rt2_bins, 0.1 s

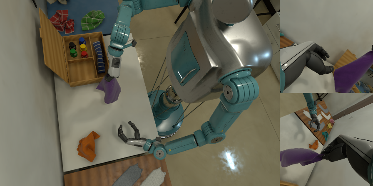R 473 -8 423, 32 -13 -94, 15 98 -9, 0, tips 12 41 125, 22 47 125, 3 49 125. L 427 202 236, 21 -97 -6, -98 -21 0, 34, tips 15 -22 124, 21 -71 125, 4 -71 125. Base. Camera 531 404 1275, -20 -33 -92, -96 23 12

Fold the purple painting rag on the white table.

0 127 127 128 126 131 141 255 128 128 128 128 128 128 128 128 128 129 128 128 127 128 126 165 128 128 128 128 128 128 128 128 128 128 128 128
